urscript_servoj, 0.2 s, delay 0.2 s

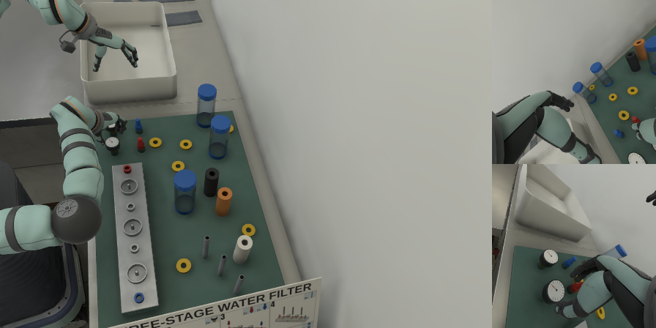R joints 107 42 -78 111 89 -79 88, 488 46 101, -1 0 -100, 83 56 -1, 48, tips 13 10 105, 18 70 106, 4 71 105. L joints 121 64 -70 103 119 -108 101, 542 126 282, 0 0 -100, -100 0 0, 81, tips 13 10 103, 18 -89 104, 3 -90 105. Torso joints 170. Base. Camera 489 -687 985, 31 49 -81, 92 -36 14
servoj([1.8704, 0.7401, -1.3527, 1.9403, 1.5457, -1.3836, 1.5402]) # right
rq_move(104) # right
set_thumb([0.013, 0.010, 0.105]) # right
set_index([0.018, 0.070, 0.106]) # right
set_middle([0.004, 0.071, 0.105]) # right
servoj([2.1056, 1.1180, -1.2184, 1.7920, 2.0723, -1.8862, 1.7579]) # left
rq_move(0) # left
set_thumb([0.013, 0.010, 0.103]) # left
set_index([0.018, -0.089, 0.104]) # left
set_middle([0.003, -0.090, 0.105]) # left
set_torso([0.170])
set_base([0.000, 0.000, 0.0000])

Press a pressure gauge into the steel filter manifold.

servoj([1.8473, 0.7021, -1.3666, 1.9210, 1.4931, -1.3720, 1.5586]) # right
rq_move(98) # right
set_thumb([0.013, 0.008, 0.105]) # right
set_index([0.018, 0.071, 0.106]) # right
set_middle([0.003, 0.071, 0.105]) # right
servoj([2.1069, 1.1171, -1.2193, 1.7929, 2.0725, -1.8869, 1.7606]) # left
set_base([0.000, 0.000, 0.0001])
